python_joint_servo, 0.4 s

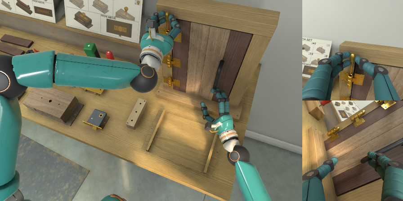R joints 43 51 -30 97 105 -4 -23, 645 -152 967, 78 63 3, 26 -36 89, 74, tips 0 -46 146, 12 44 146, -12 47 147. L joints 148 37 -119 92 -141 68 28, 691 30 1266, 99 11 -4, 11 -99 5, 9, tips 0 13 146, 12 -13 147, -12 -12 147. Torso joints 446. Base. Camera 179 -178 1714, 44 27 -86, 38 -92 -10
right.servo_j([0.746, 0.886, -0.517, 1.690, 1.837, -0.062, -0.402])
right.gripper.move(0.074)
right.move_thumb(0.000, -0.046, 0.146)
right.move_index(0.012, 0.044, 0.146)
right.move_middle(-0.012, 0.047, 0.147)
left.servo_j([2.584, 0.649, -2.070, 1.599, -2.458, 1.186, 0.496])
left.gripper.move(0.009)
left.move_thumb(0.000, 0.013, 0.146)
left.move_index(0.012, -0.013, 0.147)
left.move_middle(-0.012, -0.012, 0.147)
torso.move(0.446)
base.move(0.000, 0.000, 0.000)

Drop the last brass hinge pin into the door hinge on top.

right.servo_j([0.745, 0.886, -0.520, 1.689, 1.837, -0.060, -0.400])
right.gripper.move(0.073)
right.move_index(0.012, 0.078, 0.140)
right.move_middle(-0.012, 0.011, 0.138)
left.servo_j([2.559, 0.639, -2.082, 1.618, -2.493, 1.206, 0.540])
left.gripper.move(0.000)
left.move_thumb(0.000, 0.007, 0.144)
left.move_index(0.012, -0.007, 0.146)
left.move_middle(-0.012, -0.009, 0.146)
